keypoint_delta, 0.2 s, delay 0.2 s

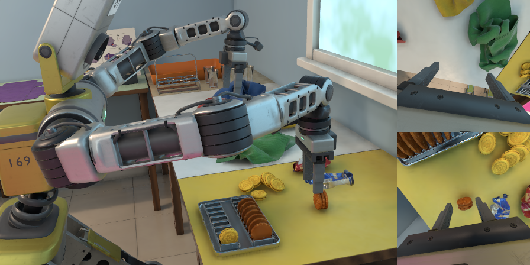R 224 443 829, 0 100 0, -9 0 100, 54. L 80 333 1282, -14 99 -3, 21 0 -98, 110. Base. Camera 514, -3 35 94, 100 7 0

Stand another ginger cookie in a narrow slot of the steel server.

R501526498498501501500500502 B500500500
